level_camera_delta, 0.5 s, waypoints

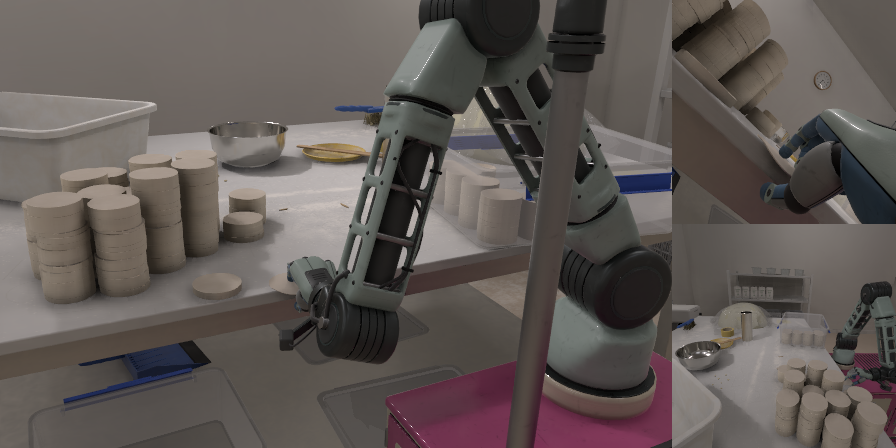R -57 430 856, -24 67 71, -28 -74 61, 17, tips 13 20 104, 13 65 105, 5 36 62, -8 34 55, -18 33 50. Camera 421, 0 35 94, 100 -1 0

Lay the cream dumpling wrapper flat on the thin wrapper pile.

R502502496514501507495t500501500i500493500m500500500r500500500l500500500
